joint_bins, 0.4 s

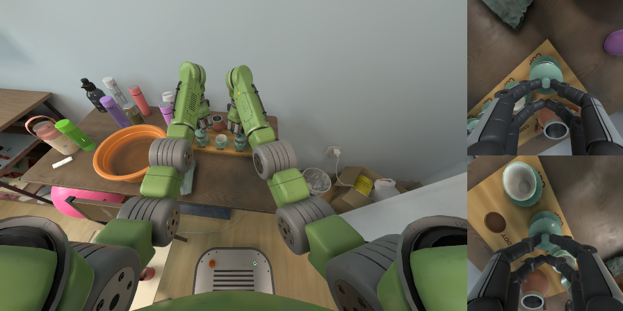R joints -18 44 41 26 123 145 -6, 641 -19 859, 0 0 -100, -83 56 0, 10, tips 18 -12 146, 18 14 146, -18 6 144, -18 -6 144. L joints -5 45 39 28 122 145 -12, 669 146 859, 0 0 -100, 76 65 0, 10, tips 18 14 146, 18 -12 146, -18 -6 144, -18 6 144. Torso joints 549. Base. Head 0 53. Camera 109 1 1387, 60 0 -80, 0 -100 0

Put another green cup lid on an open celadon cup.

128 123 119 137 135 119 136 0 128 126 128 128 131 130 128 128 128 128 127 128 127 125 117 137 134 118 138 0 128 129 130 128 126 129 128 127 128 128 129 129 128 128 128 128 128 128
